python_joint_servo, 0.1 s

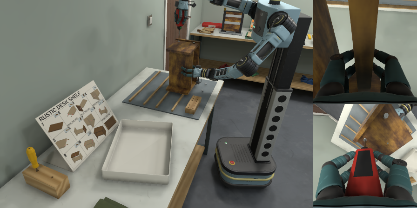R joints 102 18 -80 57 87 -101 -67, 604 -124 493, 15 -1 -99, -28 96 -5, 35, tips 19 -27 129, 19 24 129, -19 25 130, -19 -24 130. L joints 39 18 -91 72 -72 -49 41, 565 -25 186, 91 -41 -1, 41 91 -5, 9, tips 18 12 131, 19 -13 131, -19 -13 131, -19 12 130. Torso joints 869. Base. Camera 711 1585 869, 2 -86 -52, -100 -3 1
right.servo_j([1.787, 0.305, -1.402, 1.003, 1.513, -1.769, -1.167])
right.gripper.move(0.035)
right.move_thumb(0.019, -0.027, 0.129)
right.move_index(0.019, 0.024, 0.129)
right.move_middle(-0.019, 0.025, 0.130)
right.move_ring(-0.019, -0.024, 0.130)
left.servo_j([0.684, 0.317, -1.593, 1.261, -1.257, -0.853, 0.717])
left.gripper.move(0.009)
left.move_thumb(0.018, 0.012, 0.131)
left.move_index(0.019, -0.013, 0.131)
left.move_middle(-0.019, -0.013, 0.131)
left.move_ring(-0.019, 0.012, 0.130)
torso.move(0.869)
base.move(0.000, 0.000, 0.000)

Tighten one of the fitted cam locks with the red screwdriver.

right.servo_j([1.781, 0.306, -1.405, 1.005, 1.511, -1.766, -1.165])
right.gripper.move(0.020)
right.move_thumb(0.019, 0.004, 0.115)
right.move_index(0.019, -0.020, 0.101)
right.move_middle(-0.019, -0.020, 0.102)
right.move_ring(-0.018, 0.020, 0.102)
left.servo_j([0.683, 0.321, -1.592, 1.268, -1.254, -0.854, 0.714])
left.gripper.move(0.000)
left.move_thumb(0.018, -0.022, 0.108)
left.move_index(0.019, 0.033, 0.090)
left.move_middle(-0.019, 0.034, 0.088)
left.move_ring(-0.019, -0.033, 0.091)
